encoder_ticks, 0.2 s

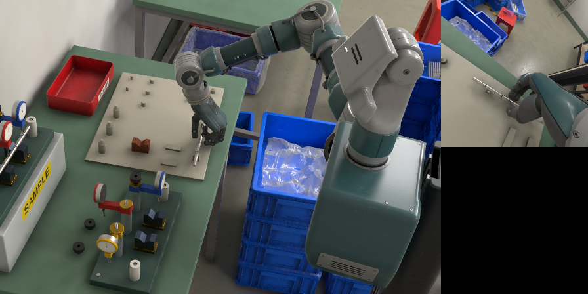R joints 98 66 -123 92 -83 85 14, 442 -396 31, 28 4 -96, -95 -16 -28, 19, tips 15 30 124, 24 64 125, 6 63 125, -10 40 66, -22 39 59. Torso joints 715. Base. Camera 115 884 1183, 16 -73 -67, -95 -29 10
3166,2804,649,3099,1109,3012,2204,19,15,30,124,24,64,125,6,63,125,-10,40,66,-22,39,59,715,0,0,2048

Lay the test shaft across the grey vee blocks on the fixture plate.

3166,2804,649,3099,1109,3012,2205,15,15,33,124,24,62,125,6,60,125,-10,40,66,-21,39,59,715,0,0,2048
